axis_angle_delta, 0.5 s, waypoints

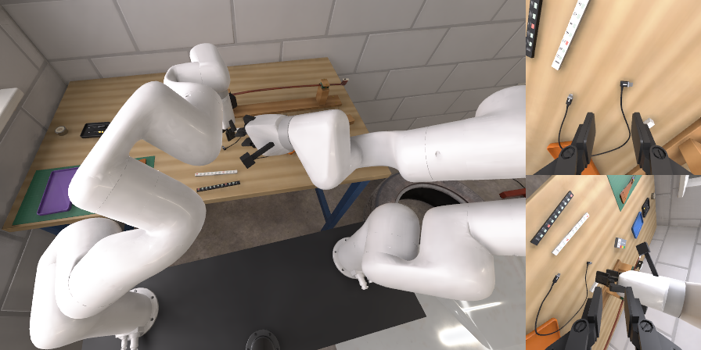R 389 -69 215, 58 58 -57, 40 40 82, 26. L 539 -18 99, -7 -7 -100, 89 44 -9, 42. Camera -34 -16 692, 52 -12 -85, -23 -97 0

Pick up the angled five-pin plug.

right position: 0.0 0.0 0.0
left position: 0.6 -0.1 -3.8; rotation: 0.61 -0.62 -0.49 6.3
